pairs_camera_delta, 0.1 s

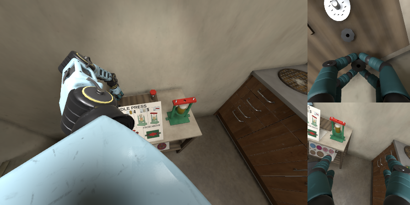R 524 222 212, -11 -32 94, 89 -46 -5, 112, tips 19 -66 131, 19 66 131, -19 66 131, -19 -66 131. L -302 -41 881, 0 58 81, -94 -28 19, 1, tips 19 8 130, 19 -10 130, -19 -9 130, -19 8 130. Base. Head 49 54. Camera 755, 0 -58 -81

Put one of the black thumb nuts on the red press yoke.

R: position x=+0 y=+0 z=+0 rotation rx=+0.1 ry=-0.1 rz=+0.0 | L: position x=+1 y=-3 z=-3 rotation rx=-0.2 ry=+0.1 rz=-0.1 grip=-1 thumb thumb_x=-1 thumb_y=-3 thumb_z=-1 index index_x=+0 index_y=+5 index_z=-2 middle middle_x=+0 middle_y=+5 middle_z=-2 ring ring_x=+0 ring_y=-5 ring_z=-2 | base forward=+0 left=+0 turn_left=+0.0 | head pan=-0.1 tilt=+0.0
